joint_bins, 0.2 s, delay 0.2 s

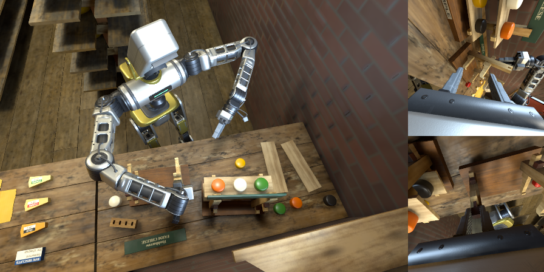R joints 108 28 -111 64 -48 98 62, 488 -168 254, -37 21 -91, -49 -87 0, 19. L joints 111 73 -114 130 116 -29 62, 393 113 266, 30 -79 -54, 21 -50 84, 58. Torso joints 446. Base. Camera 667 -215 1119, -32 29 -90, 61 79 4

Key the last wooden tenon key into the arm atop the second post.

126 128 128 129 127 126 128 0 128 128 128 128 128 128 128 135 128 128 128 128
